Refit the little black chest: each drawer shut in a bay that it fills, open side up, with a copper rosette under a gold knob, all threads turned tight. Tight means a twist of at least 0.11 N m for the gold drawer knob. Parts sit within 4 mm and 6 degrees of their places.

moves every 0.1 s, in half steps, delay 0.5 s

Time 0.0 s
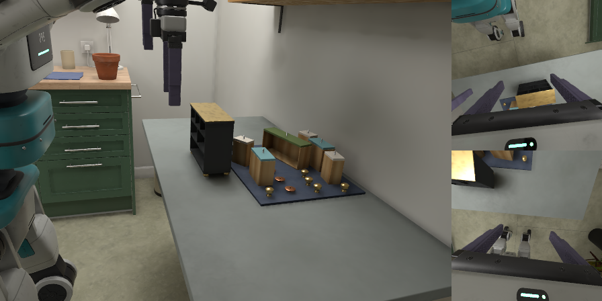C521 R471547448500600500524500403128e457490375 L443526520500600500476500597128e381471561

hold
L502508494496494501500
L502518486487486502492
L506530475476474503500
L510540463465460506494
L511540453457450509500e495534530
L515534446454444513494e491534529
L520524445453442515500e489536528
L525514449453442516495e487538527
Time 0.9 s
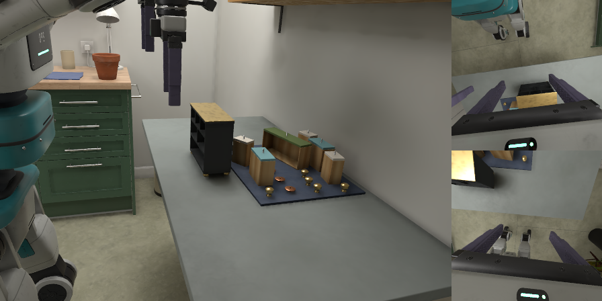C521 R471547448500600500524500403128e457490375 L444531515499599487461512591114e382474564

L529502455452442518500
L534492460452442520494e486548531
L539484468453442523500e486548529
L545478477452442525494e484538522
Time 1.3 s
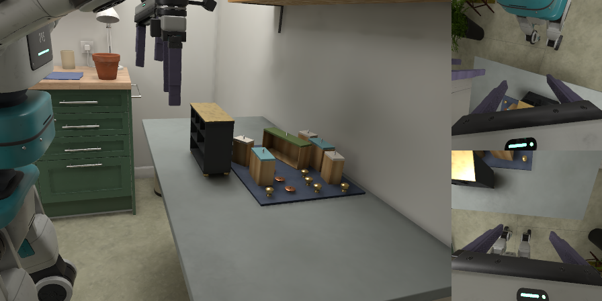C521 R471547448500600500524500403128e457490375 L447538505502590457429531564108e380481570

L549474486450444526500e479532519
L554470496450444526495
L558464508449444528500
L559464519449446528494
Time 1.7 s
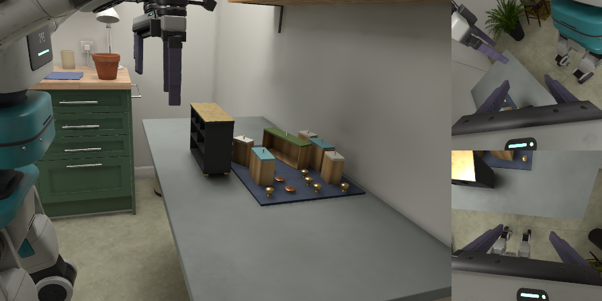C521 R471547448500600500524500403128e457490375 L455536496515571431406532513097e377491576

L561464532447446527500
L562464543447446527495
L560464555447448527500
L559468565445448527494
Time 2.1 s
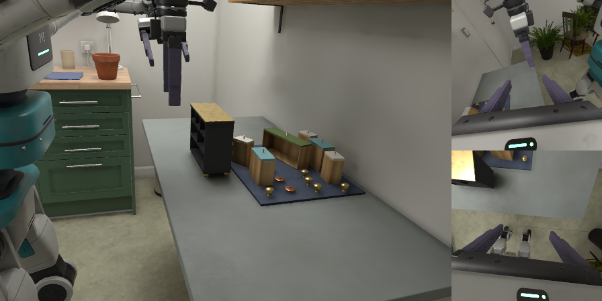C521 R471547448500600500524500403128e457490375 L467530495536547419407506463086e373497579

L558472575445448527500
L554476587444450524495
L547480595444450524500
L541488601442450524494
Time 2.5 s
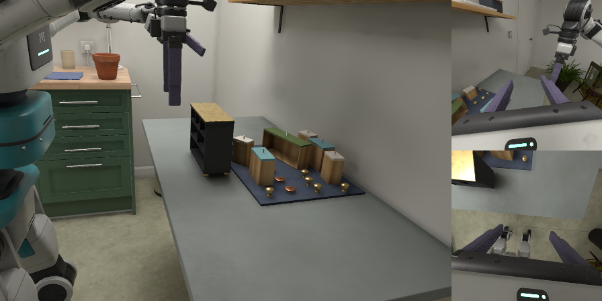C521 R471547448500600500524500403128e457490375 L480522505561525425432466434075e369502582

L535492608443448522500
L527502614443448522495
L518506615441450519500
L509514616442450517494e486522504
